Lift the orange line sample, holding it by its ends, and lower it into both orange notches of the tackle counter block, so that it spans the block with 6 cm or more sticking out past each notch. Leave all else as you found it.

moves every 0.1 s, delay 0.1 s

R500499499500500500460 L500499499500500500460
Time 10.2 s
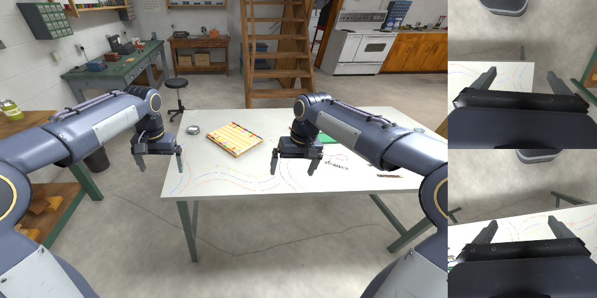C539 R552610356500600500400500503110e571543280 L449606355500600500400500503110e428541280

R496502507502498501460 L504503508503502499460
R491506518506495502460 L509510523506504498460
R486510530509492503460 L514516537510506497500
R483512536511490504460 L517519545512507496460
R480513538513489505460 L519519548514508495460
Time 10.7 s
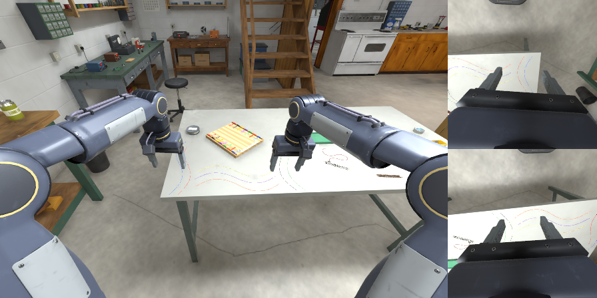C539 R547614367495599510400496493070e570545286 L454611369504599512401503511071e430544287

R481513539513489505460 L520520548514508495460
R481513538513489504460 L519519547514508496460
R481514538513489504460 L520520547514509496460
R480514538513489505500 L519521548515509495472
R480515538513489505464 L520521548515509495500
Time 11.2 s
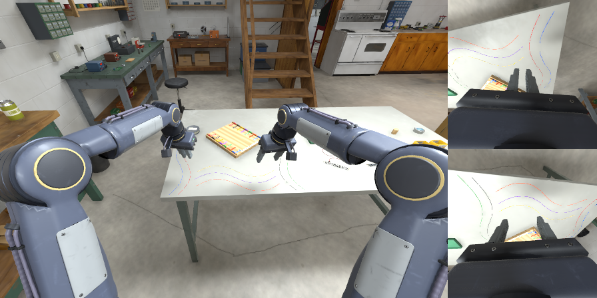C539 R537622388483594530404492471047e569551296 L465623394516593533404506527000e432551301

R480515538513489505500 L520521547514508495500
R481515536513489505500 L519521545514508495500
R480516537514489505500 L520522546515508495500
R480517537514489504500 L520522546515509495500
R479518536513489504500 L520522545514508496500
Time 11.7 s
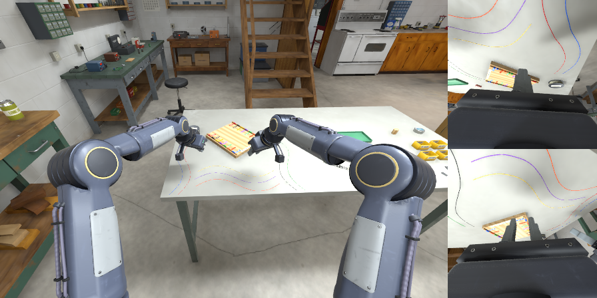C539 R527630407469583545413494451026e570561308 L475634418529581551410506543000e433565316

R479519536513489505500 L520523544514508495500
R480520534512490505500 L521523542514508495500
R479522533511490504500 L520524541513508496500
R480521528509492503500 L518522534511506497500
R483520522507495503500 L516520527508504497500
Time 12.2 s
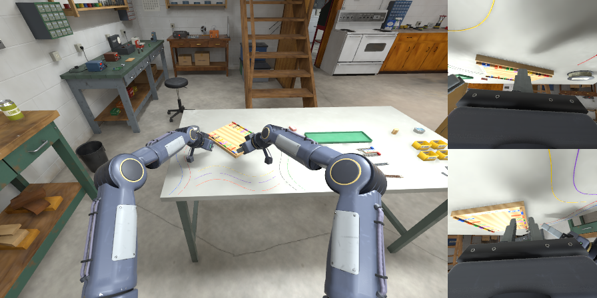C539 R516642425454571553423499436026e569580322 L485647439542566562417501556000e436589330

R489514514505497502500 L511513517505502498500
L505505507
hold
R500498498 L500499498
hold
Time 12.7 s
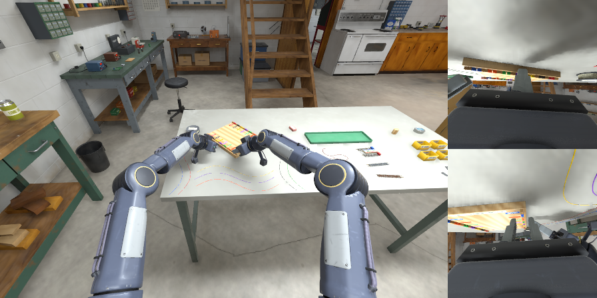C539 R513645429451568555425500434026e568586325 L488651444545563564418500557000e439597333

hold
hold
R499498498 L500498498
hold
hold
L500499498
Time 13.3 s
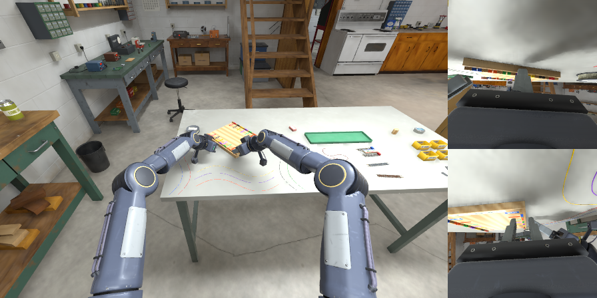C539 R513645429452568555425500434026e568586325 L488651444545563564418500557000e438596333

hold
R500500499500500500492 L501500500
R498506501 L504503504
R497512503 L508507506
R497511503 L508507506
R499506501 L505503504
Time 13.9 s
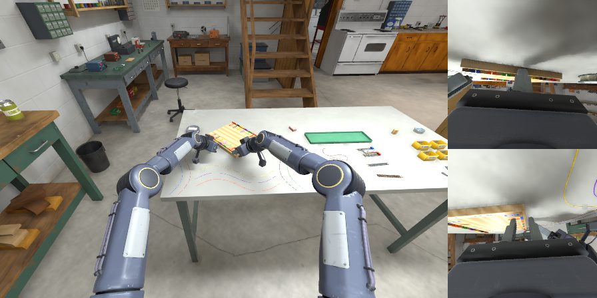C539 R512648429451568555425500434023e568588326 L490653446545563564418500557000e441599334

R500501499 L502500501
L500499499
hold
R500499499500500500492
hold
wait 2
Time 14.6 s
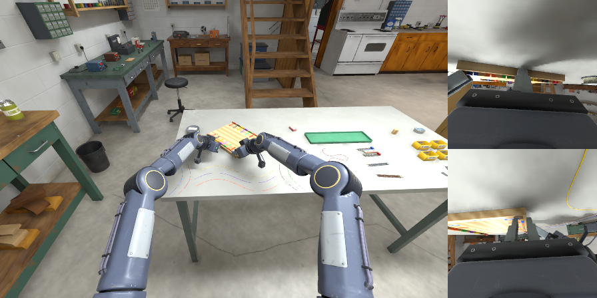C539 R512650430452568555425500434017e567589326 L491654447545563564418500557000e443602335

R500499499500500500496
hold
R500499499500500500497
hold
hold
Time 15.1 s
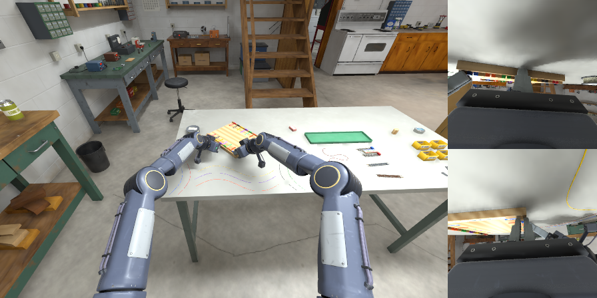C539 R512650430451568555425500434006e567589326 L491654447545563564418500557000e443602335

hold
R499500498500501500500
R497500497500502500500 L499499499
R494500496500504500500 L497499499
R493500495500505500500 L496499499
R495500496
hold
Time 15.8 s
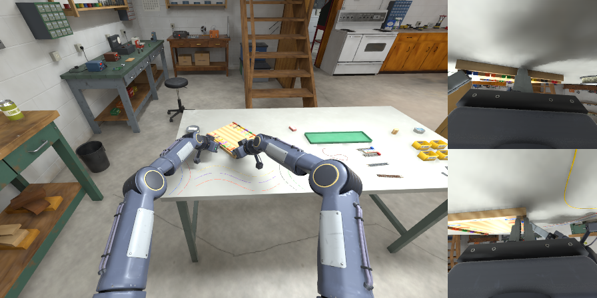C539 R510650429455568558421500438006e565586326 L490654447545563564418500557000e443602335

hold
R494500496499504500500 L498500499
R489500493499508500500 L495500499
R483500491500511500500 L492500500
R481500491500512500500 L492499500
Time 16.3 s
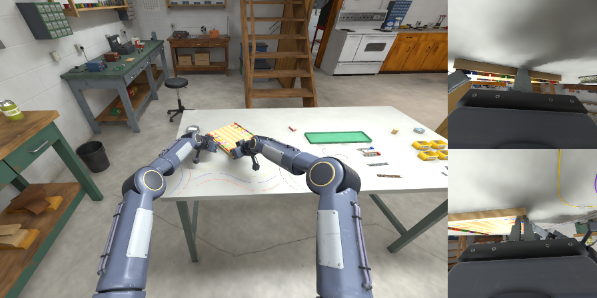C539 R507650428459568561417500444006e559581324 L488654447545563564418500557000e441602335

R480501491499514500500 L492499501
R480501492499514500500 L492499501
R481501493499514500500 L493499502
R483500494499512500500 L494499502
R487500495499510500500 L496499501
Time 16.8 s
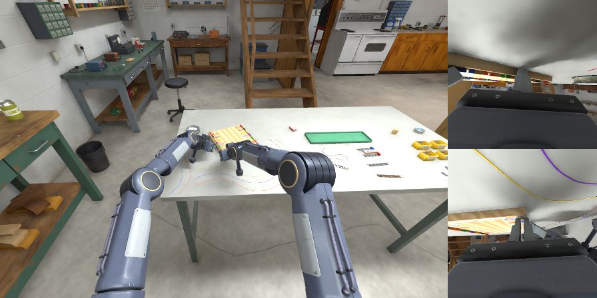C539 R498650425476568569406500467006e535573319 L484654448545563564418500557000e441604335

R491500496500506500500 L498499501
R495500497500503500500
hold
hold
R499500498499500500516
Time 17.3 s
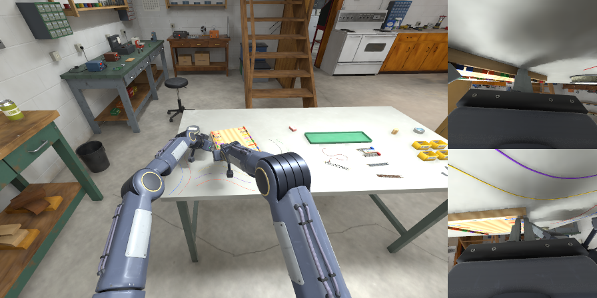C539 R495650425481568571403500474006e528572317 L483653449545563564418500557000e441604335

hold
hold
hold
hold
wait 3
L501501498
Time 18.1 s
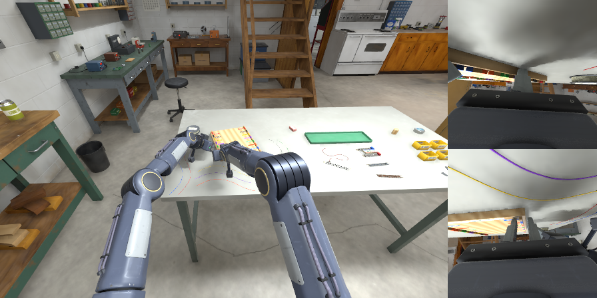C539 R495650424481569570403500474022e528572317 L483653449545563564418500557000e441604335

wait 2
R501499499
hold
R501499499
hold
R501498498 L501500498499500500500
R502495497499500500500 L499498496496497499500
R503490496497501500500 L498495494492494497500
R507487494495501499500 L496490491489490495500
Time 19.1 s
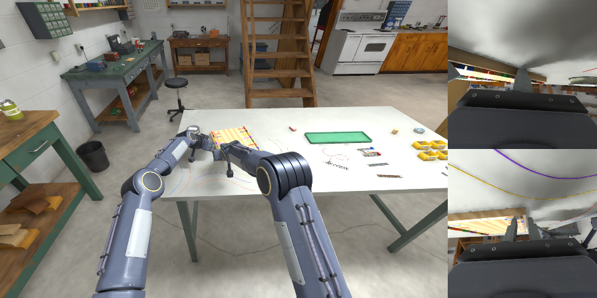C539 R496648423482570569403500475022e529571316 L483653448543565562416505554000e441603335

R510487492493501500500 L495489489487488493500
R515488490493502500500 L495488488487487493500
R518489489493503501500 L496491487487487494522
R520491487493504501500 L495490486487487494500
R523492487492505502500 L495491485487486494500
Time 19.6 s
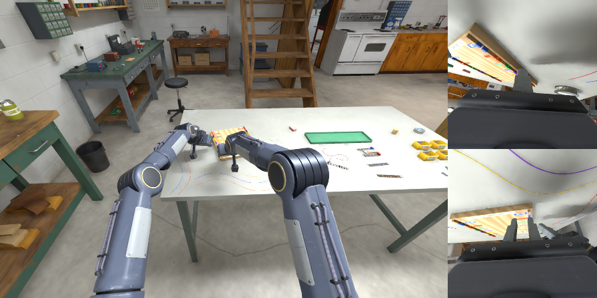C539 R502643419484577562402497478022e534567315 L481649443539573556408524532000e442597334

R524493486492505502500 L495492484487486494500
R526494485492506502500 L495493484487486495500
R527495484493507503500 L494493483487485495500
R527496484493507503500 L495493483488485495500
R528497484492507503500 L495494482489485495500
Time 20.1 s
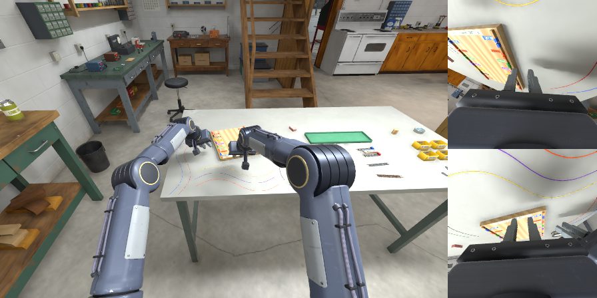C539 R516640411487585551401490491022e544561311 L477644435532582547408538497022e442587331

R528498484492508503500 L495495482489485496500
R528499484493509503500 L495495481488484496500
R527500484493509503500 L496496481489484496500
R526500484492510503500 L495496480490483497500
R526500484492510503500 L495496480489483497500
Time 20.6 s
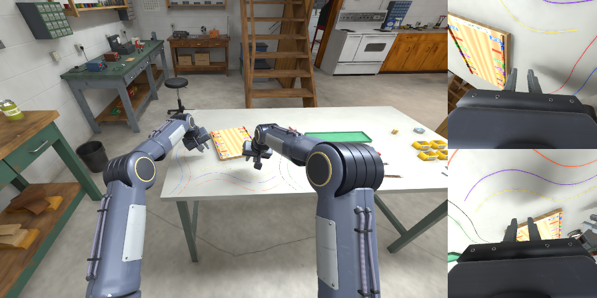C539 R529640404489590542401484507022e549558308 L475643427527588539415541467022e442581328

R524501485493510502500 L495497480490483497500
R524502486493511502500 L495498480490483497500
R522502486493511502500 L496498479490483498500
R521502486494511502500 L496498480491483498500
R520503487494511502500 L496499480491483498500
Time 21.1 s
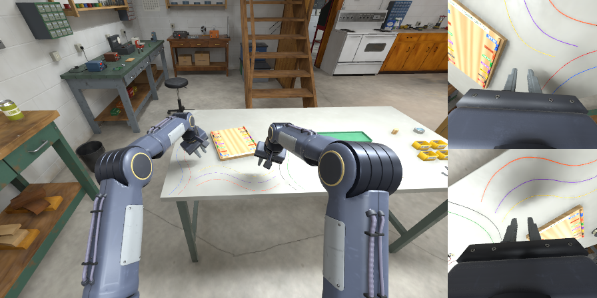C539 R543641396492595532406482530022e554555305 L472642416520594529435535433022e444572323

R518503487494511502500 L496499480491483498500
R516503488494511502500 L496500480492482499500
R515503488494511502500 L497500479492482499500
R514503489494511501500 L496501479492482499500e501493494
R512503491494510501500 L497501481493482500500e501494495
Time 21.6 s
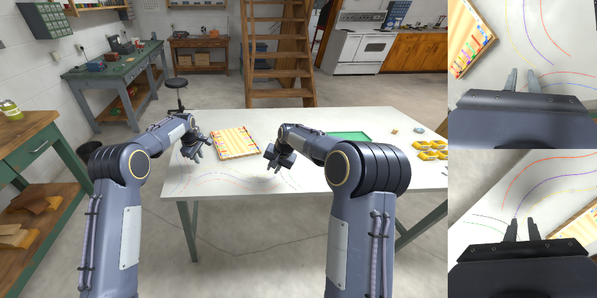C539 R551643391494597523415483550022e556555305 L470642406514597521461525411022e445566319

R511504491494510501500 L497501480493481500500e504493495
R511504492494510501500 L497501481493482500500
R509504492495510500500 L497502481493482500500
R507504493495509500500 L498503482494481501500
R505503493495509500500 L498503482494481501500
